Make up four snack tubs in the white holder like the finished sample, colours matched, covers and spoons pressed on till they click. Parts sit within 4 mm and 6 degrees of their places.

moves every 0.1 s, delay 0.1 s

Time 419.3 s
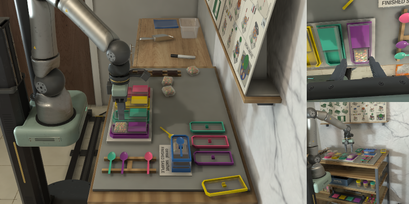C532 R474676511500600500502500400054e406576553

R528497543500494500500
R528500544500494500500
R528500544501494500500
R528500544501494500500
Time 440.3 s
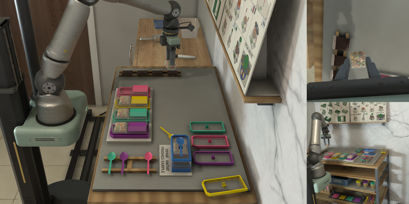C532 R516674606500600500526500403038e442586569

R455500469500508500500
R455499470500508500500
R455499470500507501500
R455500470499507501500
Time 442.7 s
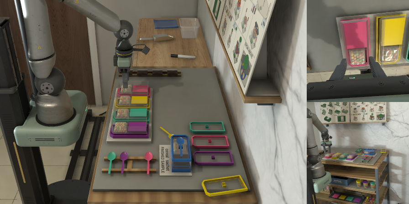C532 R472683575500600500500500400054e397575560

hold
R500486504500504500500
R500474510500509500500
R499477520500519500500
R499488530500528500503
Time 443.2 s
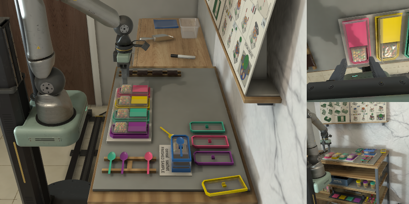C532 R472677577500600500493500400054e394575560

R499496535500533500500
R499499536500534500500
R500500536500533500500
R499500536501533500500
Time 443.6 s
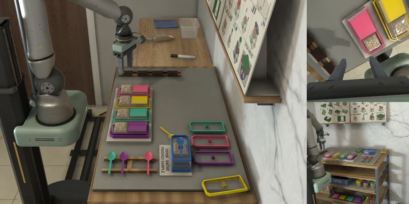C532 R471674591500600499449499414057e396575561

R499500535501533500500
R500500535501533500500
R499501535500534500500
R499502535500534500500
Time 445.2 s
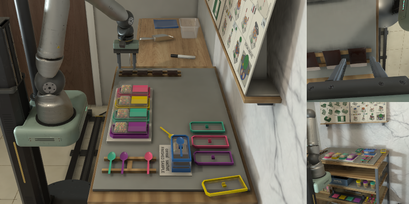C532 R470690623500600500400500501057e421578568

R500512499
R500504500500499499495
R500503500
R500503500500501500496
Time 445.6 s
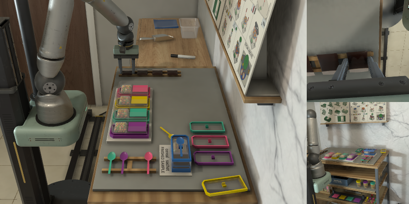C532 R469695623500600500400500500047e424579569

R500504500500500501500
R501505500500499500497
R500505500500500500500
hold
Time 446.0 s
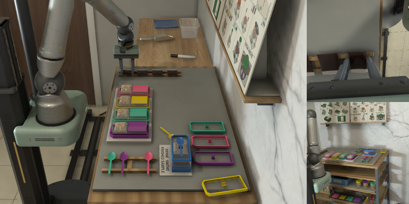C532 R469695623500600500400500499040e424579569

R500505500501501500500
hold
R500500500
hold
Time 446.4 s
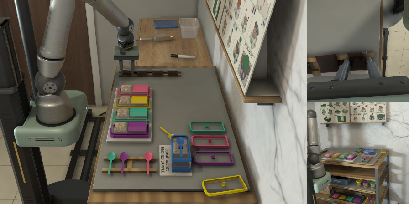C532 R469697622499600500400499500040e425580570

hold
hold
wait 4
R500487500
R500472500
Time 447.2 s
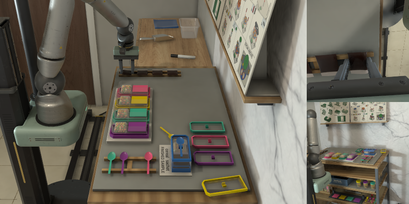C532 R469696623500600500400500500040e425579570

R500460499500499500500
R502456496500496500500
R505463485500486500500
R510476473499475500500
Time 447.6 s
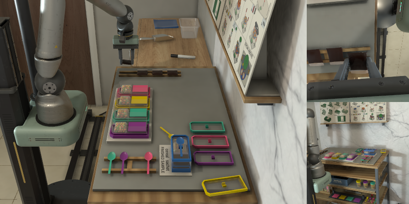C532 R470681622500600501400500498040e414577566

R512489466499469500500
R512497464500466500500
R513500463500465500500
R514500464500466500500
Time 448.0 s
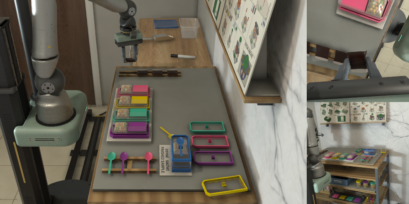C532 R474674610500600500408500462040e406576563

R513501464499466500500
R513501464499466500500
R513500464500466500500
R513500464500466500500
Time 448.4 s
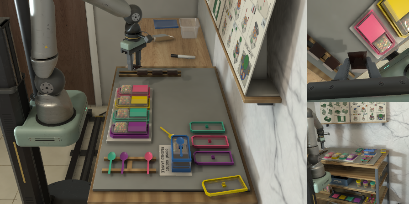C532 R481674592500600500444500417040e405576562

R512503465499467500500
R511508468499470500500
R508515478500479500500
R504518489500489500500
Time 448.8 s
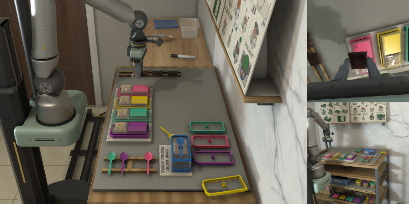C532 R486675579500600500484500401040e408576560

R501512496
hold
hold
hold
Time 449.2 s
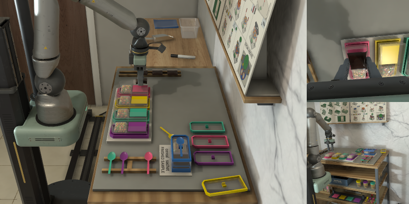C532 R487681574500600500499500400040e411576560

hold
hold
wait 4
R500504500
R500508500500499500500
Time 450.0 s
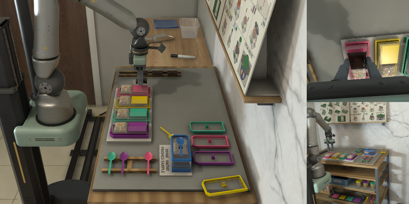C532 R487681574500600500499500400040e411576560

hold
R500502500500499500515
R500500500
R500500500500501500500
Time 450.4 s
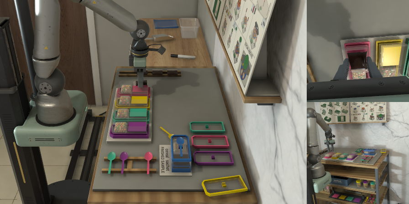C532 R487683574500600500500500400055e412576560

hold
hold
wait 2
R500486504500504500500
R500474510500509500500
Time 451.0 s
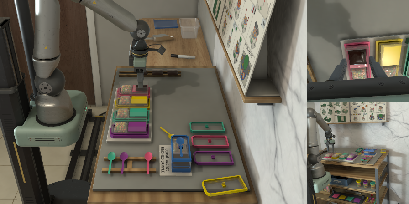C532 R487683574500600500499500400055e412576560

R500478521500519500500
R501489530500528500503
R500496535500532500500
R500499535500533500500
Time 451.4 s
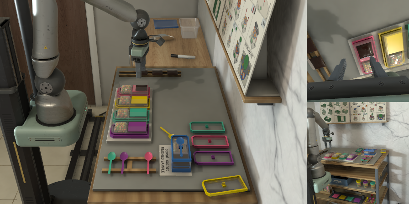C532 R487675583500600500472500404058e409576561

R501500535500534500500
R501500535500534500500
R499500535500533500500
R500500535501533500500
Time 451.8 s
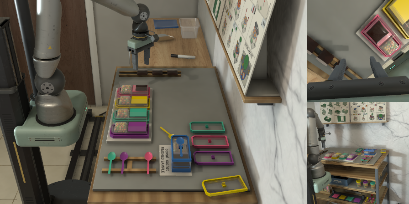C532 R487674598500600499429499429058e414577563

R500500535501533500500
R500502535500533500500
R500509534500532500500
R500517530500529499500e522506508
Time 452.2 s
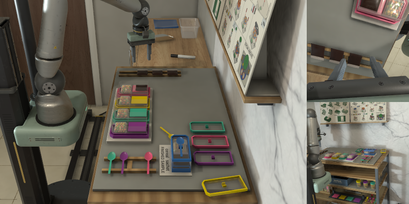C532 R487674614500600500404499472058e420578566

R501524518500519499500e520506506
R500527507501508500500
R499518502
hold
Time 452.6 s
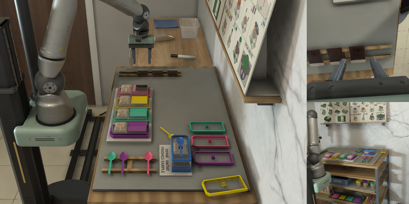C532 R487684622500600500400500501058e429581570

hold
hold
R501511499
R502522499500499500500
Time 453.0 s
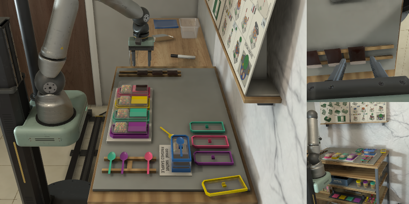C532 R487685623500600500400500501058e429581570

R502524500
R500518500500499500494
R500511500
R500505500500499500494
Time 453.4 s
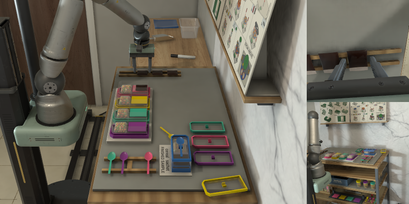C532 R487694622500600500400500500052e434583572

R500502500500500500500
R500502500500501500497
hold
R500501500500499500497
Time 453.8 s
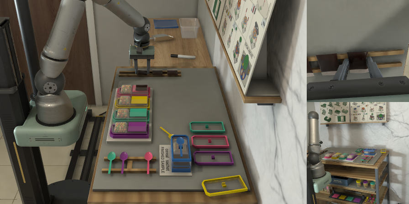C532 R487696622500600500400500500043e435583572

hold
R500501500500501500500
hold
hold
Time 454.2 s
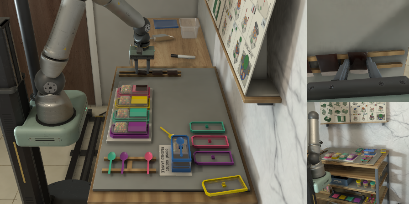C532 R487696622500600500400500500040e435583572

hold
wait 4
R500486500
R500470499
R500457498500499499500
